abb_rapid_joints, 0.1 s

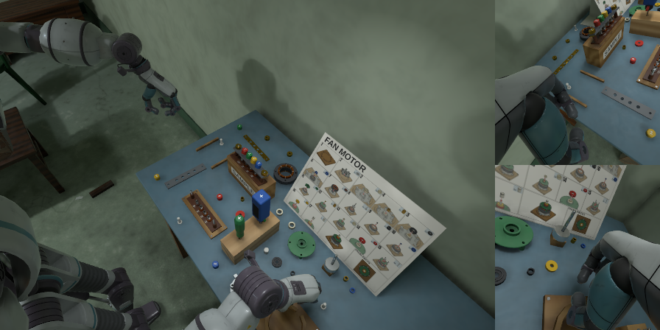R joints 0 32 3 120 13 -78 35, 527 -403 65, 1 1 -100, 93 -37 1, 7, tips 24 38 133, 26 78 135, 9 54 92. L joints 34 79 -40 116 86 -56 4, 488 368 186, -29 -10 -95, -84 50 21, 8, tips 24 -38 133, 26 -78 135, 9 -54 93. Torso joints 563. Base. Camera 286 -554 999, 32 53 -79, 84 -55 -2
T_ROB_R: MoveAbsJ [0.5,32.0,2.6,120.0,13.2,-77.9,35.0], vmax, fine, tool0;
T_ROB_R: g_MoveTo 7.3;
T_ROB_R: Set_thumb [23.9,38.4,132.9];
T_ROB_R: Set_index [26.1,78.3,135.5];
T_ROB_R: Set_middle [8.8,54.0,92.3];
T_ROB_L: MoveAbsJ [34.0,79.2,-40.3,116.5,86.4,-56.3,4.2], vmax, fine, tool0;
T_ROB_L: g_MoveTo 7.7;
T_ROB_L: Set_thumb [24.0,-37.9,133.0];
T_ROB_L: Set_index [26.1,-78.1,135.4];
T_ROB_L: Set_middle [8.8,-54.0,92.6];
Set_torso [563.3];
Set_base [0.0,0.0,0.0];

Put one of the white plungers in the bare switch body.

T_ROB_R: MoveAbsJ [4.7,32.2,2.6,113.4,13.1,-76.3,34.5], vmax, fine, tool0;
T_ROB_R: g_MoveTo 7.5;
T_ROB_R: Set_thumb [24.2,37.9,132.9];
T_ROB_R: Set_index [26.1,78.3,135.4];
T_ROB_R: Set_middle [8.8,54.1,91.7];
T_ROB_L: MoveAbsJ [33.9,79.3,-40.3,116.5,86.5,-56.2,4.2], vmax, fine, tool0;
T_ROB_L: g_MoveTo 7.8;
T_ROB_L: Set_index [26.0,-78.1,135.3];
T_ROB_L: Set_middle [8.0,-54.0,92.2];
Set_base [0.0,-0.1,0.0];
